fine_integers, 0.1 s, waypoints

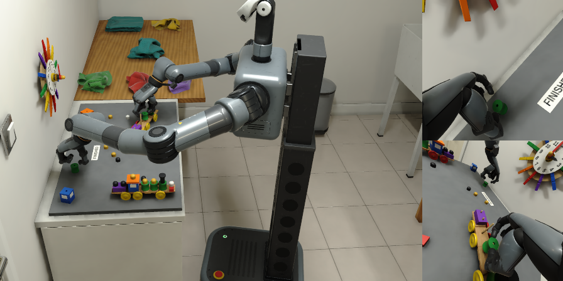R 522 -155 69, 4 1 -100, 76 65 3, 11, tips 17 27 107, 26 65 109, 6 45 64, -13 42 56. L 693 203 53, 0 0 -100, -100 0 0, 25, tips 17 -18 108, 26 -74 109, 6 -44 75, -13 -40 67. Base. Camera 28 1480 1073, 10 -83 -55, -99 -14 3
52150,-15511,6901,13096,28215,332,1139,1697,2687,10717,2554,6451,10941,560,4500,6409,-1350,4215,5625,69294,20321,5285,22175,-22252,-84,2508,1727,-1762,10786,2648,-7440,10937,560,-4400,7510,-1309,-4007,6652,0,0,0

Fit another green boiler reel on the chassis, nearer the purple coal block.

52146,-15521,6015,13100,28211,325,0,1865,3218,10510,2452,5512,10491,560,4501,6399,-1337,4219,5616,69323,20345,5332,22034,-22375,-122,2510,1740,-1707,10788,2645,-7405,10934,560,-4369,7463,-1331,-3998,6570,0,-1,0
